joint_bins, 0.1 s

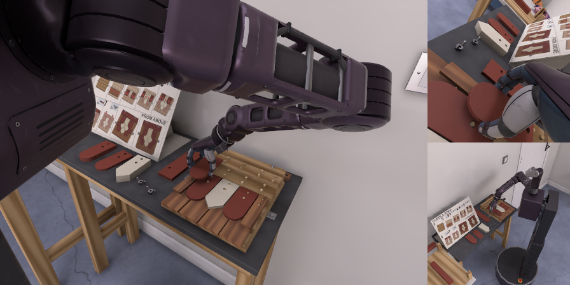R joints 59 63 -96 107 88 -30 -34, 397 -172 65, -2 1 -100, 38 93 0, 50, tips 13 7 104, 20 70 105, 6 71 105, -9 36 47, -18 35 43. Torso joints 768. Base. Camera -153 -272 475, 86 11 -50, 16 -98 6

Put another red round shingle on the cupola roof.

128 128 128 128 128 128 128 113 128 128 128 128 128 128 128 128 128 128 128 128 128 128 128 128 128 128 128
